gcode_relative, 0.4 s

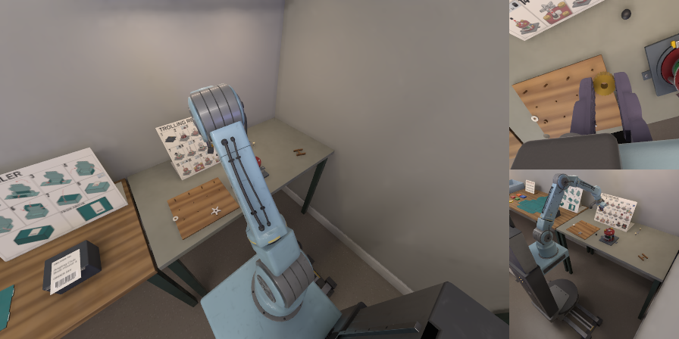R 664 -101 1024, 31 -6 -95, -18 -98 0, 19. Base. Camera 5 135 1512, 57 -44 -70, -61 -79 0

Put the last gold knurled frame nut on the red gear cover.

G91 G1 X-53.8 Y-84.1 Z0.4 A0.2 B0.3 C2.4 S9.4
